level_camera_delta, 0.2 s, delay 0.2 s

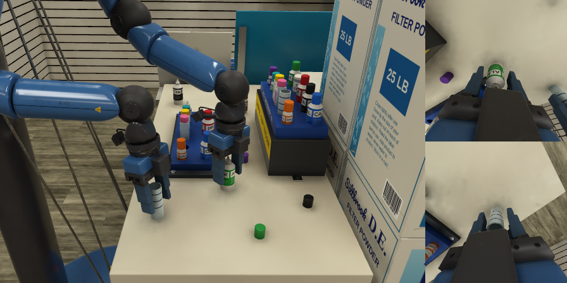R -117 517 639, 13 99 -7, -50 0 -87, 48. L 43 520 748, -1 100 1, -70 0 -71, 54. Base. Camera 566, 1 50 87, 100 -1 0

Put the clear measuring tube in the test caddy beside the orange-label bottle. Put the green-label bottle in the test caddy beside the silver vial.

R500503501500500500460 L500504501500500500460 B500500500
